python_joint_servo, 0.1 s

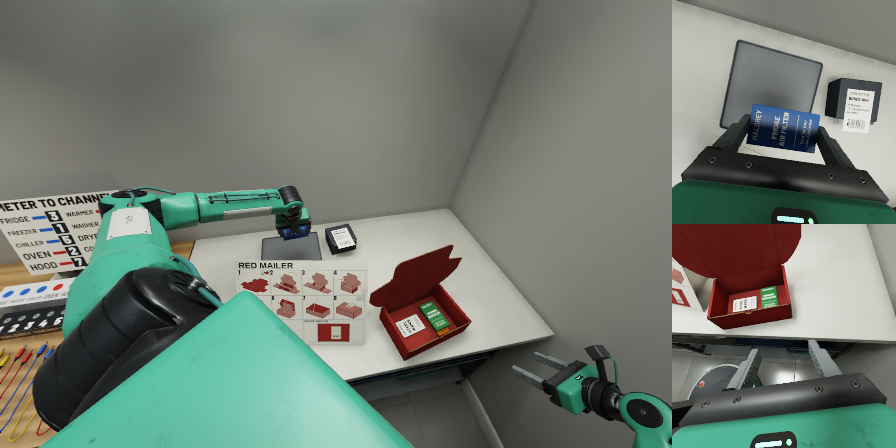R joints 13 24 -14 96 60 -72 -49, 594 -183 184, 31 63 -71, 89 -45 0, 70. L joints 26 75 -45 96 56 -67 78, 521 603 213, 20 25 -95, 81 -58 2, 94. Torso joints 913. Base. Head 40 42. Camera 118 56 860, 56 48 -68, 65 -76 0
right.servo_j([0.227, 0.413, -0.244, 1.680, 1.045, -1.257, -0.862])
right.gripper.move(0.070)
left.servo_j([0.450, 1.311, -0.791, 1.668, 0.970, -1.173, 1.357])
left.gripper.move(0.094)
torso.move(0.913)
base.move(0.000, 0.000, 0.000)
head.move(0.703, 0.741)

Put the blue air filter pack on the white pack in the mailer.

left.servo_j([0.437, 1.397, -0.765, 1.830, 1.033, -1.227, 1.445])
left.gripper.move(0.081)
